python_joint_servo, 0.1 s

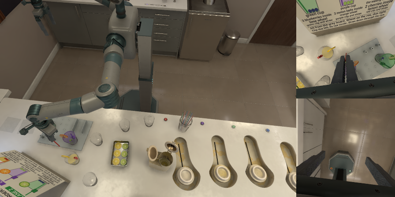R joints 112 12 -90 79 -70 98 -112, 620 1 397, 0 0 -100, 0 -100 0, 128. L joints 48 109 -57 92 96 -74 -128, 354 799 236, 13 13 -98, 90 -43 6, 5. Torso joints 845. Base. Camera -223 1100 1202, 4 -55 -83, -100 -9 1
right.servo_j([1.952, 0.215, -1.577, 1.381, -1.217, 1.710, -1.951])
right.gripper.move(0.128)
left.servo_j([0.844, 1.898, -0.991, 1.612, 1.679, -1.285, -2.226])
left.gripper.move(0.005)
torso.move(0.845)
base.move(0.000, 0.000, 0.000)

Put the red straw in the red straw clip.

right.servo_j([1.952, 0.214, -1.578, 1.380, -1.218, 1.710, -1.952])
left.servo_j([0.895, 2.013, -1.122, 1.618, 1.765, -1.200, -2.349])
